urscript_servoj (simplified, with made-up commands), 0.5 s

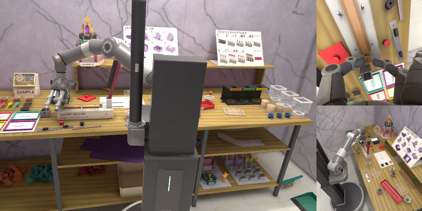R joints -50 62 15 53 -29 82 -134, 430 617 90, -14 3 -99, -98 17 14, 17, tips 0 -22 158, 30 125 157, 0 19 160, -30 124 157. Torso joints 734. Base. Camera -1008 149 739, 91 -8 -40, -6 -100 7
servoj([-0.8668, 1.0862, 0.2539, 0.9217, -0.5063, 1.4231, -2.3433])
rq_move(227)
set_thumb([0.000, -0.022, 0.158])
set_index([0.030, 0.125, 0.157])
set_middle([0.000, 0.019, 0.160])
set_ring([-0.030, 0.124, 0.157])
set_torso([0.734])
set_base([0.000, 0.000, 0.0000])

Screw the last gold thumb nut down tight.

servoj([-0.7891, 1.2066, 0.5776, 0.7722, -0.9572, 1.6526, -2.8883])
set_thumb([0.000, -0.022, 0.157])
